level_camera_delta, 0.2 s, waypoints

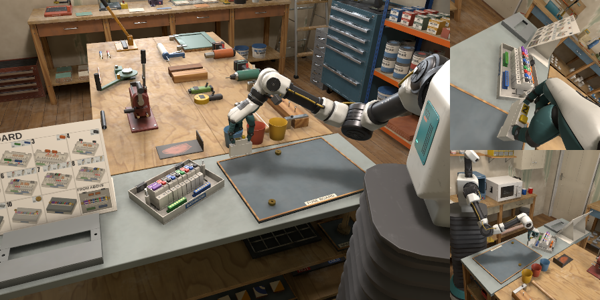R 48 651 1108, 0 100 -1, -95 0 -31, 25, tips 16 19 124, 15 73 125, 7 45 63, -10 43 56, -22 41 51. Base. Camera 812, 0 53 85, 100 1 0

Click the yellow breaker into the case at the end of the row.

R429502491501560500485t502520496i502481496m500500500r500500500l501499501 B500500500
